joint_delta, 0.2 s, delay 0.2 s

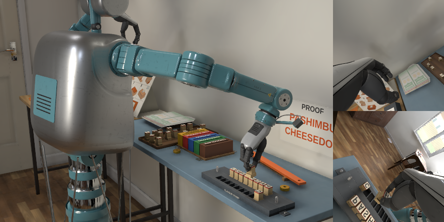R joints 81 96 -95 80 96 -102 161, 230 -624 108, 8 18 -98, -100 3 -8, 5, tips 15 32 124, 16 59 125, 6 44 63. L joints 108 58 -49 127 87 -112 63, 411 250 429, 0 0 -100, -100 0 0, 39, tips 15 -19 124, 24 -74 125, 6 -74 125. Torso joints 256. Base. Camera -729 -1403 589, 61 75 -24, 77 -64 -3

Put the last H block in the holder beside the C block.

R470476471409545546500495t502519494i503483493m500500500 L501499500500500499500499t500500500i500501500m500500500 B500500500
